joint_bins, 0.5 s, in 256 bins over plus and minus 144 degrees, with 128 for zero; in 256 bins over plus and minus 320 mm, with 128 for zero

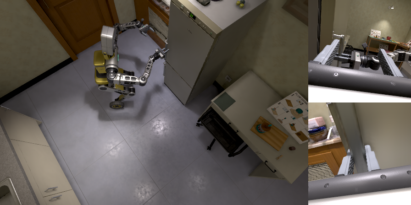R joints 76 9 -89 80 -17 -38 -85, 626 126 131, 84 54 0, 54 -84 0, 25. L joints 5 66 9 113 -27 38 -69, 448 252 252, 52 -83 21, -85 -53 0, 86. Torso joints 220. Base. Camera 407 -1062 1679, 2 35 -94, 100 -8 -1

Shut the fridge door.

127 129 128 131 127 127 128 0 128 128 129 128 128 128 128 198 128 128 128 128
